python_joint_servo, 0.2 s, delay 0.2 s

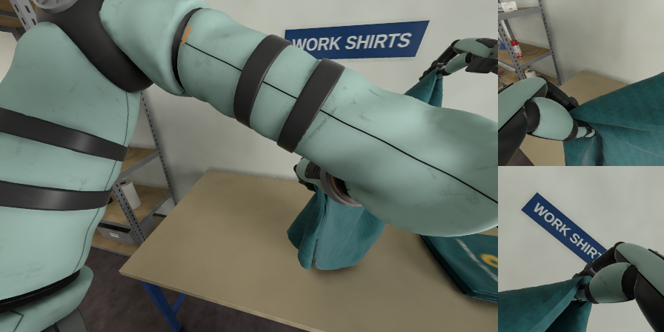R joints 115 66 -84 76 -113 34 -144, 658 -191 684, 67 29 -69, 69 12 72, 0, tips 13 36 106, 19 44 106, 3 39 105. L joints 140 37 -91 115 137 -123 -138, 382 6 516, 58 -22 -79, -38 -92 -2, 0, tips 11 -34 105, 19 -41 105, 3 -39 106. Torso joints 350. Base. Head 22 28. Camera 96 33 706, 80 33 -50, 37 -93 -1
right.servo_j([2.008, 1.158, -1.468, 1.328, -1.974, 0.600, -2.514])
right.gripper.move(0.000)
right.move_thumb(0.013, 0.036, 0.106)
right.move_index(0.019, 0.044, 0.106)
right.move_middle(0.003, 0.039, 0.105)
left.servo_j([2.449, 0.643, -1.590, 2.010, 2.396, -2.152, -2.404])
left.gripper.move(0.000)
left.move_thumb(0.011, -0.034, 0.105)
left.move_index(0.019, -0.041, 0.105)
left.move_middle(0.003, -0.039, 0.106)
torso.move(0.350)
base.move(0.000, 0.000, 0.000)
head.move(0.383, 0.488)

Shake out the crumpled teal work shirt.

right.servo_j([1.938, 1.177, -1.448, 1.237, -1.962, 0.509, -2.516])
right.move_thumb(0.018, 0.075, 0.082)
right.move_index(0.014, 0.016, 0.091)
right.move_middle(0.005, 0.027, 0.098)
left.servo_j([2.518, 0.623, -1.497, 1.765, 2.515, -2.253, -2.632])
left.move_thumb(0.018, -0.072, 0.083)
left.move_index(0.013, -0.016, 0.090)
left.move_middle(0.005, -0.025, 0.098)
